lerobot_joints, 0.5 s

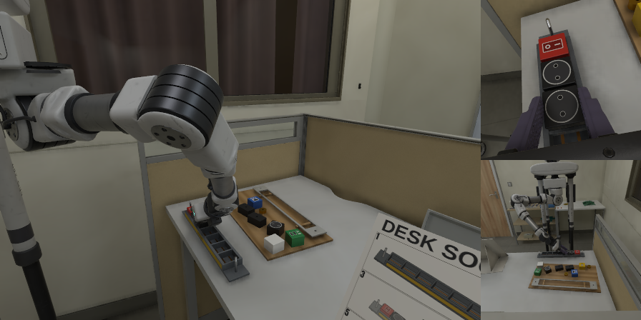R joints 62 100 -133 120 -21 22 -102, 589 77 50, 0 76 -65, 100 -2 -2, 41. Torso joints 675. Base. Camera 326 -648 480, 46 84 -29, 87 -49 -1
{"j1.pos": 61.7, "j2.pos": 99.8, "j3.pos": -133.4, "j4.pos": 120.4, "j5.pos": -20.8, "j6.pos": 22.1, "j7.pos": -102.4, "grip.pos": 37, "t1.pos": 674.7, "forward.pos": 0.0, "left.pos": 0.0, "turn_left.pos": 0.0}

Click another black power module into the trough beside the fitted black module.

{"j1.pos": 61.2, "j2.pos": 99.1, "j3.pos": -134.1, "j4.pos": 119.7, "j5.pos": -21.4, "j6.pos": 21.7, "j7.pos": -102.3, "grip.pos": 30, "t1.pos": 673.7, "forward.pos": 0.0, "left.pos": 0.0, "turn_left.pos": 0.0}
